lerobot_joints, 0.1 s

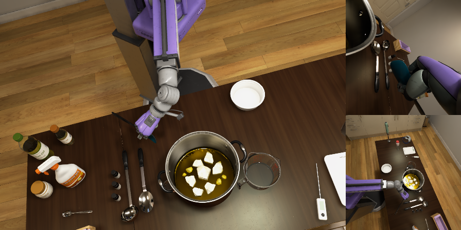R joints 56 82 12 -48 -60 46, 262 -542 203, -38 -14 -92, -1 -99 15, 4, tips 15 35 120, 23 55 121, 5 54 122, -8 29 64, -17 31 57. Torso joints 707. Camera 766 -802 1328, -35 31 -88, 83 54 -14
{"j1.pos": 55.8, "j2.pos": 81.8, "j3.pos": 12.2, "j4.pos": -48.4, "j5.pos": -60.0, "j6.pos": 45.6, "grip.pos": 4, "thumb_x.pos": 14.9, "thumb_y.pos": 35.2, "thumb_z.pos": 119.8, "index_x.pos": 23.2, "index_y.pos": 54.5, "index_z.pos": 121.0, "middle_x.pos": 5.5, "middle_y.pos": 53.6, "middle_z.pos": 122.0, "ring_x.pos": -7.9, "ring_y.pos": 28.6, "ring_z.pos": 64.0, "little_x.pos": -17.2, "little_y.pos": 31.1, "little_z.pos": 56.6, "t1.pos": 706.6}

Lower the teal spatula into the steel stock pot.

{"j1.pos": 53.8, "j2.pos": 86.3, "j3.pos": 18.7, "j4.pos": -49.3, "j5.pos": -59.7, "j6.pos": 37.3, "grip.pos": 0, "thumb_x.pos": 16.0, "thumb_y.pos": 62.2, "thumb_z.pos": 107.7, "index_x.pos": 19.9, "index_y.pos": 40.3, "index_z.pos": 115.3, "middle_x.pos": 4.1, "middle_y.pos": 34.8, "middle_z.pos": 112.1, "ring_x.pos": -8.6, "ring_y.pos": 29.1, "ring_z.pos": 63.3, "little_x.pos": -16.5, "little_y.pos": 30.9, "little_z.pos": 57.6, "t1.pos": 706.6}
